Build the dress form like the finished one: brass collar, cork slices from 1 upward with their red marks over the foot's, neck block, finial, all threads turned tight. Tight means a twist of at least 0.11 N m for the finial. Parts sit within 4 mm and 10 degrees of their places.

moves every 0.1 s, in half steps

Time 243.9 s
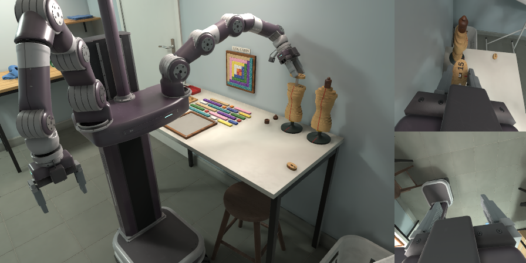C529 R402630398500600500425500434094e400518441 L613616579539574446419500442036e533553577

L497540500
L497546500
L497538500
L497522500
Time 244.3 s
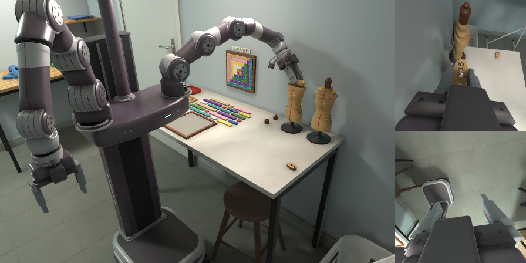C529 R402630398500600500425500434094e400518441 L613625579539574445419500442036e535557578

L497512500
hold
hold
hold
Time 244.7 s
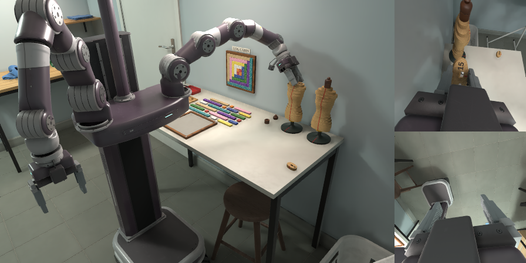C529 R402630398500600500425500434094e400518441 L613626579539574446419500442036e535558578

L497500500500500500510
L497500500500500500509
hold
hold
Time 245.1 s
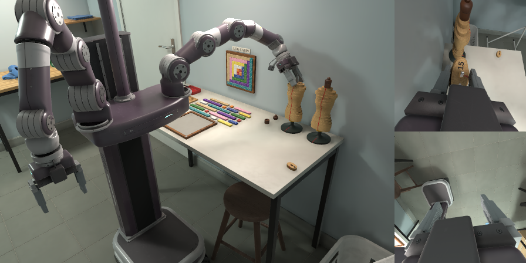C529 R402630398500600500425500434094e400518441 L613627579539575446419500442045e535558578

L492486506
L484470518
L465450530
L443434538497496500500
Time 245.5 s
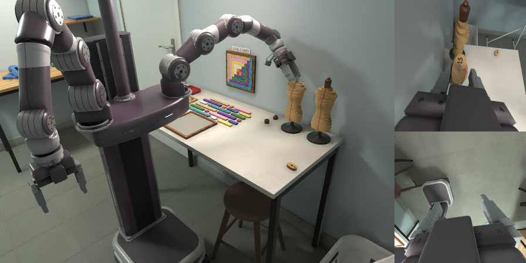C529 R402630398500600500425500434094e400518441 L609620583539574446419500442045e532554580

L427446512492494499493
L422478463487494500500
L431510417486496501500
L450532389486500501500
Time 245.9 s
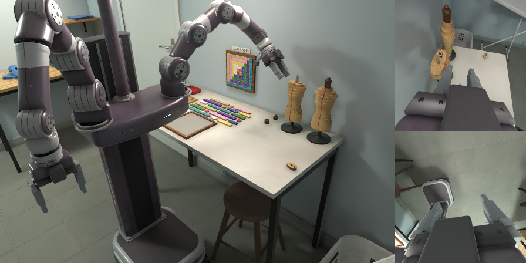C529 R402630398500600500425500434094e400518441 L594617573542569441422495438038e522539577

L467548381486504501500
L479560384488506502500
L485570387492506503500
L487578390497504505500
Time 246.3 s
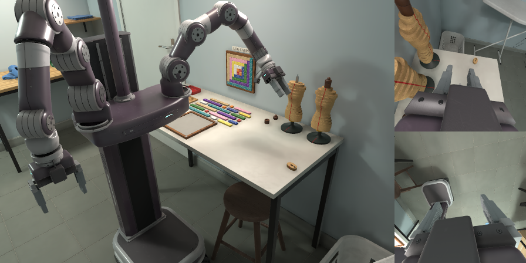C529 R402630398500600500425500434094e400518441 L591628552540565435420490441038e525540568

L488580392500504503500
L488582392502506503500
L489582396505506503500
L491584395507508502500
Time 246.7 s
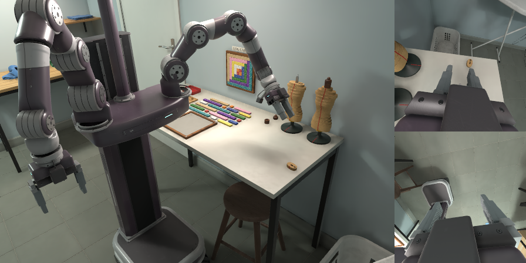C529 R402630398500600500425500434094e400518441 L589648527535567435418489444038e533548558

L492584397510510500500
L492586397512510498500
L493580404512510496500
L493570417511510494500
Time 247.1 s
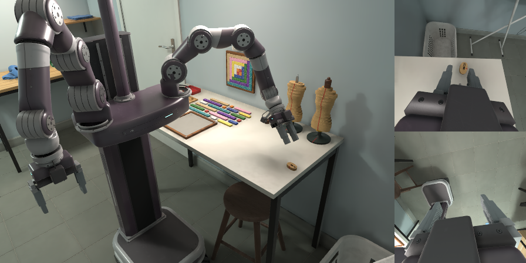C529 R402630398500600500425500434094e400518441 L589665506531572438413494451038e540560543

L493556434511508494500
L494538454506506495500
L496522470505504496500
L498514481503502498500
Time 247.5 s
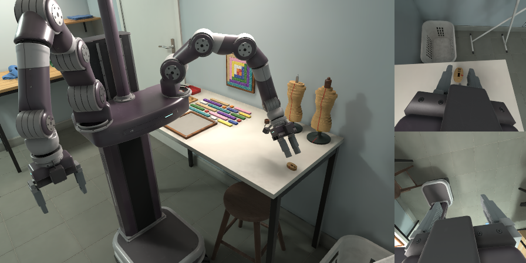C529 R402630398500600500425500434094e400517441 L588673497530574440411499454038e541567535

L497508490
L498504494
L500502497
L499500498
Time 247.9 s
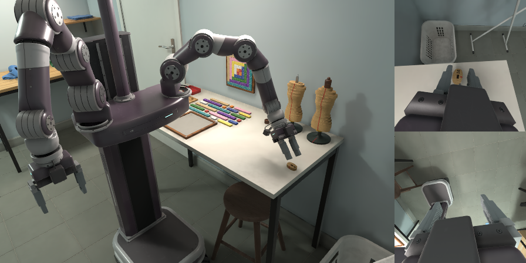C529 R402630398500600500425500434094e400517441 L588674495530574440411500454038e541568533

L497498500500502500500
hold
hold
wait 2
L500498503
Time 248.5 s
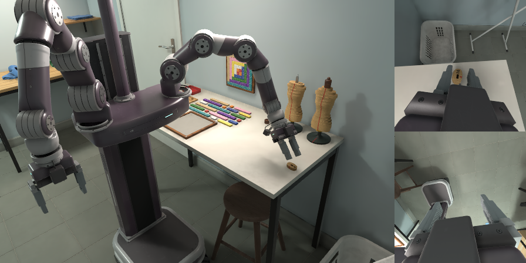C529 R402630398500600500425500434094e400517441 L588674495530574440411499455038e541568533

hold
hold
hold
L501516502
L501532502502502499500
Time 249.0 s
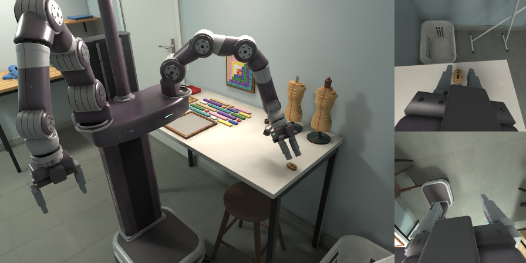C529 R402630398500600500425500434094e400517441 L588675495530574440411500455038e542570533

L501540502
L501536502
L498528501
L498520501499500498500
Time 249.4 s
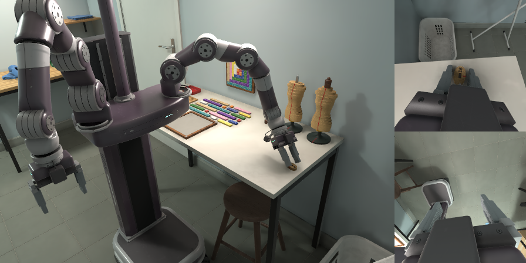C529 R402630398500600500425500434094e400517441 L589684495529575440410500456038e543577533

L498512501
L498506501500500500500
hold
hold
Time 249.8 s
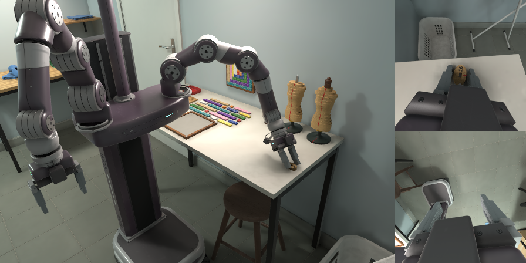C529 R402630398500600500425500434094e400517441 L589686495529574440410500456038e543579533

L498498501500500500481
L498498501
hold
hold
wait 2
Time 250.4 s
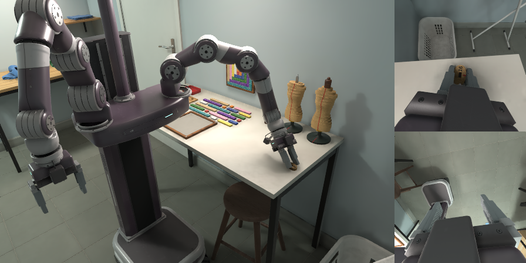C529 R402630398500600500425500434094e400517441 L589686495529574440410500456029e543579533

L498472501
L500442503
L502410516496498501500
L508388532493496501500
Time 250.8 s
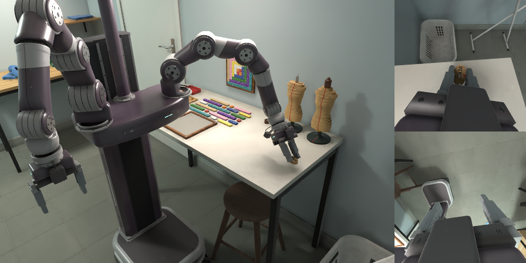C529 R402630398500600500425500434094e400517441 L589675497530574440411500455029e542569535

L516382556488492502500
L521388575487490503500
L527394589486490501500
L529400592486492501500
